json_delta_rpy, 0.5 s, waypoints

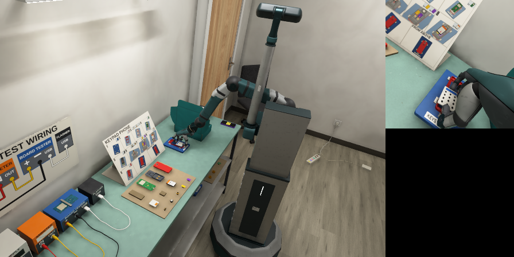R -28 618 29, -19 2 -98, 14 99 -1, 26, tips 15 19 107, 18 75 108, 6 45 63. Base. Camera -1443 147 1150, 81 22 -55, 32 -94 9

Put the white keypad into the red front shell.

{"arm": {"position": {"x": 8.3, "y": 0.9, "z": -10.3}, "rotation": {"roll": 0.8, "pitch": 1.9, "yaw": -3.5}, "grip": 0.11, "thumb": {"thumb_x": 1.0, "thumb_y": 6.8, "thumb_z": -2.0}, "index": {"index_x": 0.7, "index_y": -7.2, "index_z": -2.2}, "middle": {"middle_x": 0.0, "middle_y": 0.1, "middle_z": 0.0}}}
